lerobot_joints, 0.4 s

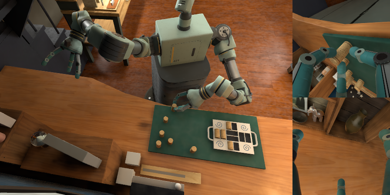R joints 133 18 55 128 50 136 105, 202 -617 267, 69 -53 -49, -61 -79 -2, 142, tips 0 -82 147, 71 41 147, -71 41 147. L joints 62 10 -44 119 -134 110 142, 381 -105 56, -7 -72 -69, 6 69 -72, 27, tips 0 26 147, 17 -9 148, -17 -9 148. Torso joints 233. Base. Camera 754 -289 849, -50 3 -87, 16 99 -5
{"right_j1.pos": 133.5, "right_j2.pos": 18.2, "right_j3.pos": 54.8, "right_j4.pos": 128.2, "right_j5.pos": 49.9, "right_j6.pos": 136.0, "right_j7.pos": 104.8, "right_grip.pos": 100, "right_thumb_x.pos": 0.0, "right_thumb_y.pos": -81.8, "right_thumb_z.pos": 146.7, "right_index_x.pos": 70.7, "right_index_y.pos": 40.8, "right_index_z.pos": 146.7, "right_middle_x.pos": -70.7, "right_middle_y.pos": 40.8, "right_middle_z.pos": 146.7, "left_j1.pos": 61.6, "left_j2.pos": 10.4, "left_j3.pos": -44.3, "left_j4.pos": 118.6, "left_j5.pos": -134.3, "left_j6.pos": 110.1, "left_j7.pos": 141.7, "left_grip.pos": 19, "left_thumb_x.pos": 0.0, "left_thumb_y.pos": 26.2, "left_thumb_z.pos": 146.6, "left_index_x.pos": 16.9, "left_index_y.pos": -8.8, "left_index_z.pos": 147.6, "left_middle_x.pos": -17.2, "left_middle_y.pos": -9.3, "left_middle_z.pos": 147.8, "t1.pos": 233.4, "forward.pos": 0.0, "left.pos": 0.0, "turn_left.pos": 0.0}

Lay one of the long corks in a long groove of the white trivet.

{"right_j1.pos": 133.5, "right_j2.pos": 18.2, "right_j3.pos": 54.8, "right_j4.pos": 128.3, "right_j5.pos": 49.9, "right_j6.pos": 136.0, "right_j7.pos": 104.7, "right_grip.pos": 100, "right_thumb_x.pos": 0.0, "right_thumb_y.pos": -81.8, "right_thumb_z.pos": 146.7, "right_index_x.pos": 70.7, "right_index_y.pos": 40.8, "right_index_z.pos": 146.8, "right_middle_x.pos": -70.7, "right_middle_y.pos": 40.8, "right_middle_z.pos": 146.8, "left_j1.pos": 65.0, "left_j2.pos": 11.7, "left_j3.pos": -44.2, "left_j4.pos": 117.0, "left_j5.pos": -130.8, "left_j6.pos": 109.4, "left_j7.pos": 133.4, "left_grip.pos": 9, "left_thumb_x.pos": 0.0, "left_thumb_y.pos": 26.1, "left_thumb_z.pos": 146.7, "left_index_x.pos": 6.9, "left_index_y.pos": -6.9, "left_index_z.pos": 143.9, "left_middle_x.pos": -7.8, "left_middle_y.pos": -7.4, "left_middle_z.pos": 144.4, "t1.pos": 233.4, "forward.pos": -0.1, "left.pos": -0.2, "turn_left.pos": 0.0}
